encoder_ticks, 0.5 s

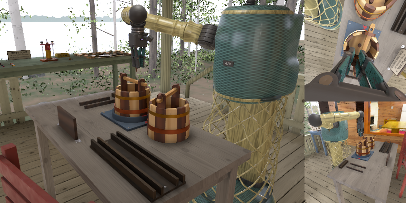R joints 117 63 74 125 -75 -91 -27, 580 -269 1061, -1 -1 -100, 100 -4 -1, 14. Torso joints 624. Base. Camera 1326 688 1271, -63 -71 -32, -75 66 1
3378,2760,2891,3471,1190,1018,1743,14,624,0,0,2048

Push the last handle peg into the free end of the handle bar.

3347,2627,2911,3423,1199,1060,1821,8,624,0,0,2048
